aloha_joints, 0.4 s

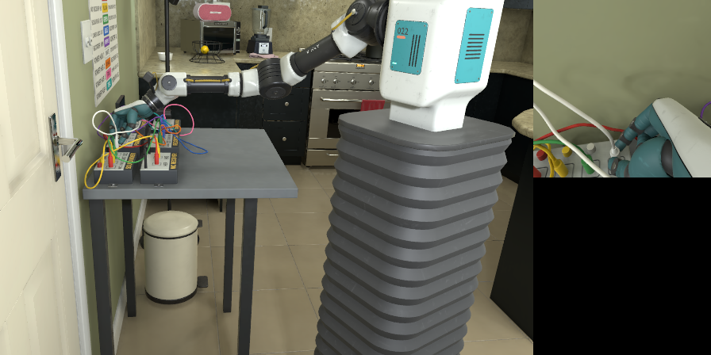R joints 19 53 58 66 -40 30, 513 -646 935, 47 40 -79, 64 -77 0, 1, tips 15 35 125, 16 58 126, 6 44 66, -10 42 58, -22 41 53. Torso joints 415. Base. Camera 941 710 1338, -55 -76 -34, -82 56 6
[0.333, 0.924, 1.020, 1.152, -0.690, 0.525, 0.01, 0.015, 0.035, 0.125, 0.016, 0.058, 0.126, 0.006, 0.044, 0.066, -0.010, 0.042, 0.058, -0.022, 0.041, 0.053, 0.415, 0.000, 0.000, 0.000]

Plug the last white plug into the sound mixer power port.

[0.353, 0.914, 0.999, 1.150, -0.694, 0.507, 0.00, 0.016, 0.045, 0.122, 0.017, 0.048, 0.123, 0.006, 0.045, 0.064, -0.010, 0.042, 0.058, -0.021, 0.042, 0.052, 0.415, 0.000, 0.000, 0.000]
